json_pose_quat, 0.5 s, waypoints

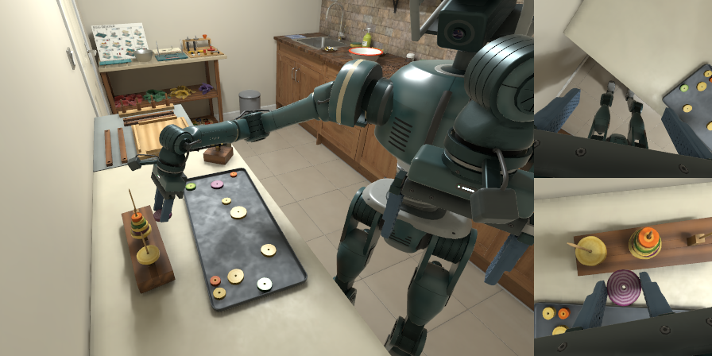R 489 -527 150, 35 -12 -93, -32 -95 0, 44. L 474 81 403, 0 0 -100, 0 -100 0, 110. Base. Camera 807 68 690, -65 -49 -57, -60 80 0
{"right": {"position": [0.489, -0.527, 0.150], "rotation": [0.029, 0.970, -0.159, 0.183], "gripper": 0.044}, "left": {"position": [0.474, 0.081, 0.403], "rotation": [0.000, -1.000, -0.001, -0.001], "gripper": 0.110}, "base": [0.000, 0.000, 0.000]}

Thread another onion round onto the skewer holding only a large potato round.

{"right": {"position": [0.568, -0.499, 0.184], "rotation": [0.029, 0.969, -0.158, 0.187], "gripper": 0.042}, "left": {"rotation": [0.000, -1.000, -0.001, 0.000]}}
